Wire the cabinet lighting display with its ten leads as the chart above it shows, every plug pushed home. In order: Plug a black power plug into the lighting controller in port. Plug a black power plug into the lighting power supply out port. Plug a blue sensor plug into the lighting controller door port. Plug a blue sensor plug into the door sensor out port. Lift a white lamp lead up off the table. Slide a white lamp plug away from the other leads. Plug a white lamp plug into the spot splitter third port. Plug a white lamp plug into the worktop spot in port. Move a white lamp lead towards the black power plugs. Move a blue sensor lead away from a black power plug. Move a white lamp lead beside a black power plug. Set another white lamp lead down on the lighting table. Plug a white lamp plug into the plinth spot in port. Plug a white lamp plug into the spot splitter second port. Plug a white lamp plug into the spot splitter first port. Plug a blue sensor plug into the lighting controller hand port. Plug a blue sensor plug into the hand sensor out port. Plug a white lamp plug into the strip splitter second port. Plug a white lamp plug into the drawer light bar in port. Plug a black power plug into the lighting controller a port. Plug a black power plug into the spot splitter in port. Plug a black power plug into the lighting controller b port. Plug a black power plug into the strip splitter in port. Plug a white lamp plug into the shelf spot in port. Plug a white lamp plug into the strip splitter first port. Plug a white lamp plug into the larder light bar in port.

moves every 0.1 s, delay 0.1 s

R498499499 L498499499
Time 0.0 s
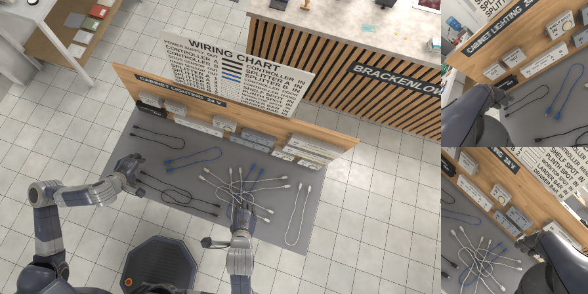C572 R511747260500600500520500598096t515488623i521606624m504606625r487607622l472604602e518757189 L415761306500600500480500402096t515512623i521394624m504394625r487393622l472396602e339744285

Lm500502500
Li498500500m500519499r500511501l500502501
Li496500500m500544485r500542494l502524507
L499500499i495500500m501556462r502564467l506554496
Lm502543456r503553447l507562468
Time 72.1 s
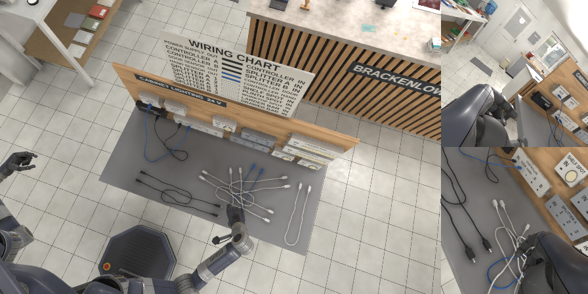C572 R511828264500600500483500599036t516511615i515583617m506543574r490540566l478539560e461800196 L277806332599514501501500400018t515476624i515430626m506457575r490460566l478461559e273816246

R516521469500501500500t501512492i501490491
R513522475t501510497i501490496
R508522484t501513499i501491499
R503520493t501508500i502489500
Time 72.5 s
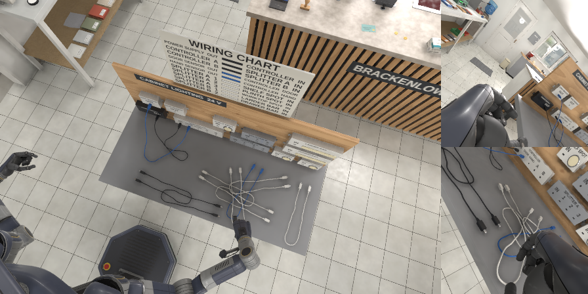C572 R517838254500600501484499599017t517525607i517570608m506543574r490540566l478539560e459801192 L278806332599514501501500400018t515476624i515430626m506457575r490460566l478461559e273816246

R500513498i501495500
Rt500502500i500495500
Rt500498499i500497499
Rt500503497i502490496m500500498r500500498l501500498
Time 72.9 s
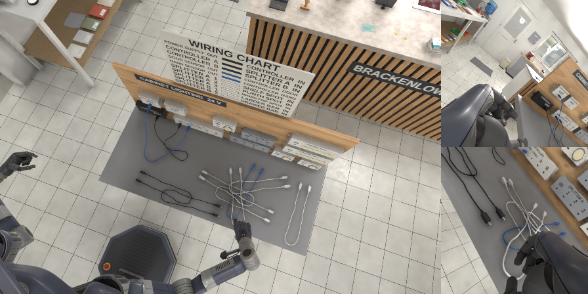C572 R517841253500600500484500599008t517530607i518563608m506543574r490540566l478539560e458802193 L278807332599514501501500400018t515476624i515430626m506457575r490460566l478461559e273816246

R499500499t500502500i500499500m500501500r501500500l501500500
Rt501505498i501495498m500500499r500500499l501500499
R503507503t500501501i499504502m500500501r500500501l500500501
R509518509t500500501
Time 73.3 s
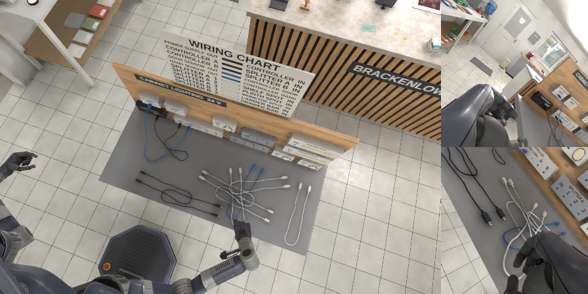C572 R517843254500600500484500599002t518533605i519558606m506543573r490540565l479539559e458802193 L277806332599514501501500400018t515476624i515430626m506457575r490460566l478461559e273816246

R510523509
R505519504
R500512500500501499500
R499507499
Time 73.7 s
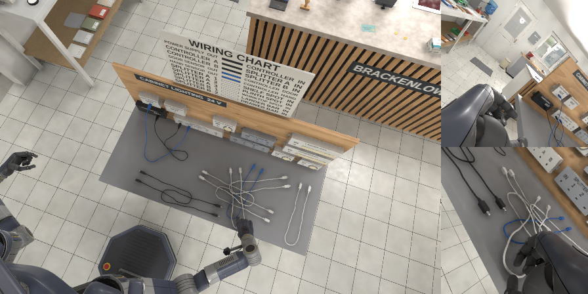C572 R520851256500600500485500599005t518532607i518562608m506543574r490540566l479539560e460801197 L278807332599514501501500400018t515476624i515430626m506457575r490460566l478461559e273816246

R499503499
hold
hold
Rt500505500i500495500
hold
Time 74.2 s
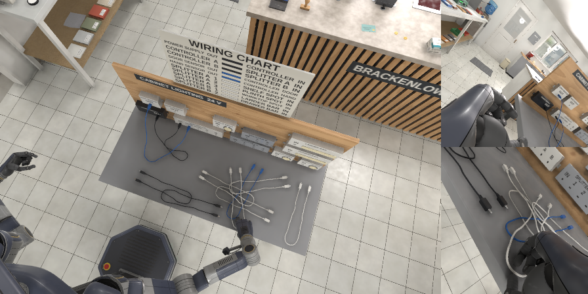C572 R520852256500600500485500599005t518532607i518562608m506543574r490540566l479539560e459801197 L278807332599514501501500400018t515476624i515430626m506457575r490460566l478461559e273816246

hold
Ri501495500
Ri501495500
Rt500501500i501495500
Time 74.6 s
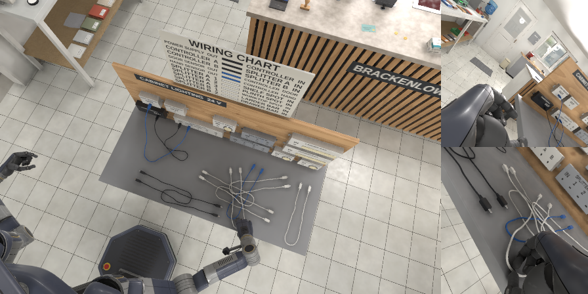C572 R520852256500600500485500599000t518537607i519556608m506543574r490540566l479539560e459801197 L277806332599514501501500400018t515476624i515430626m506457575r490460566l478461559e273816246

Rt500502499i500495499
Rt500504500i500495499
Rt500504500i501495499
Rt500505499i501495498
Rt500502498i500498498
